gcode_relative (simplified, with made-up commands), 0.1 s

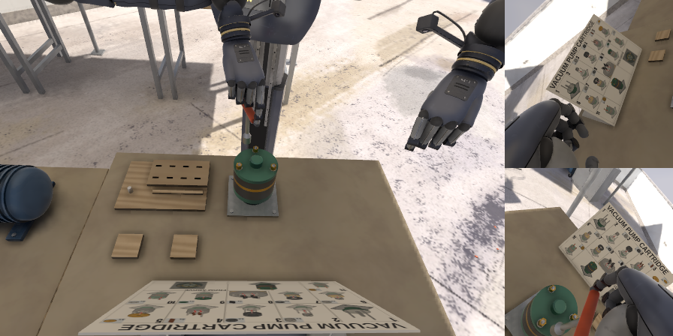R 368 41 1120, 1 0 -100, 83 56 1, 60, tips 15 -4 124, 15 96 125, 6 45 62, -10 43 56, -22 42 51. L 418 371 1150, 1 -1 -100, -91 42 -1, 15, tips 17 -26 106, 17 -68 108, 7 -44 74, -10 -40 66, -21 -39 59. Base. Camera 865 143 1490, -65 -11 -75, -23 97 6

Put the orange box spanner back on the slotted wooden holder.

T1 G91 G1 X6.3 Y-16.0 Z-4.4 A-0.1 B-0.1 C-1.1 S44.6
T2 G91 G1 X0.0 Y0.0 Z0.0 A0.0 B0.0 C0.0 S15.2
